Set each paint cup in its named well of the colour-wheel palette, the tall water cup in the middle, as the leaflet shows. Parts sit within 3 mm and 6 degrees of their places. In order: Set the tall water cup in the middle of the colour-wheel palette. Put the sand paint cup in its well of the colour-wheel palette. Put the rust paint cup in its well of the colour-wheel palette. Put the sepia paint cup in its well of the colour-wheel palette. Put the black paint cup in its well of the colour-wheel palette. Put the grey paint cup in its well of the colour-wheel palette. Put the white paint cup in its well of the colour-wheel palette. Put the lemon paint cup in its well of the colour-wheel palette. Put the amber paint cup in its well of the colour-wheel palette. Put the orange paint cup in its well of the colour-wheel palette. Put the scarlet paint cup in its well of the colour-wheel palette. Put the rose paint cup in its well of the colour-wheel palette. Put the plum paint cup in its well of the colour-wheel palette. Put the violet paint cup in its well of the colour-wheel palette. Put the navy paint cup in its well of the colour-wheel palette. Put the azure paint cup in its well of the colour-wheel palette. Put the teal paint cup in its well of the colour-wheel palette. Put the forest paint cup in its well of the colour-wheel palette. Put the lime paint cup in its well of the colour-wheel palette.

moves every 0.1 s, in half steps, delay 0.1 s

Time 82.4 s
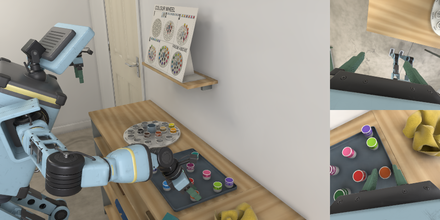C523 R523670468557581514524500403042e431607415 L377612647500600499544500410110e314589676

R500500500500500500460
R500500500500500500460
R500500500500500500460
hold
R498486504
R498460510
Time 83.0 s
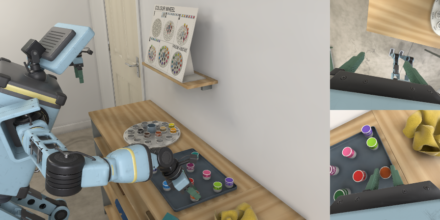C523 R523670468557581514524500403031e431607415 L377612647500600499544500410110e314589676

R495446532500498500500
R487452568
R483466596500496500500e536482527
R481482606500496500500e546480537
R478492608500496500500e548482545
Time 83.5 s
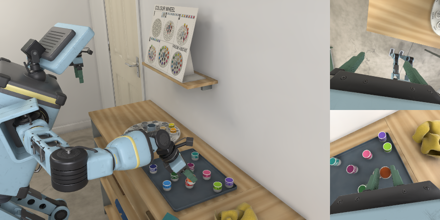C523 R521659481557581515526500403031e435604418 L377612647500600500544500410110e314589676

R478498608500496500500e549484552
R480500607500496500500e549484558
R480502607500494500500e549488564
R480500607e549488569
R480498607500496500500e547486574
